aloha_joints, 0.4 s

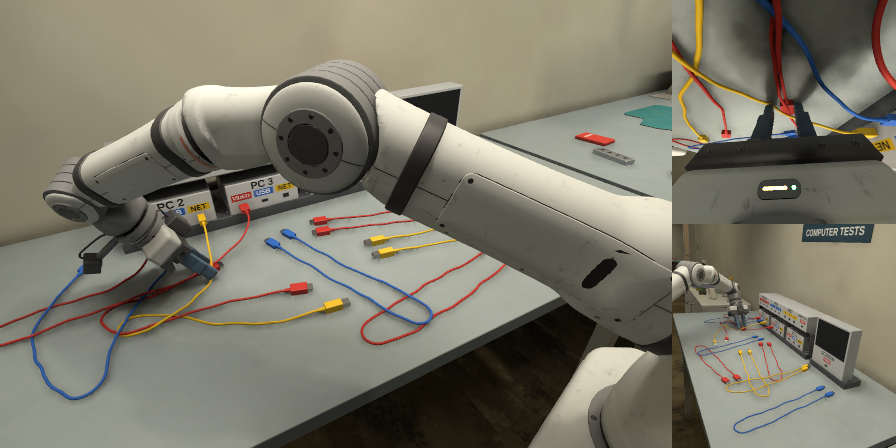R joints -28 61 51 -26 87 130, 685 227 19, -6 -53 -85, 99 -11 0, 29. Torso joints 405. Camera 141 381 412, 65 -55 -53, -67 -74 -5
[-0.496, 1.066, 0.898, -0.456, 1.524, 2.276, 0.26, 0.405]

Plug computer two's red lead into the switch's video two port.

[-0.496, 1.059, 0.910, -0.454, 1.512, 2.281, 0.00, 0.404]
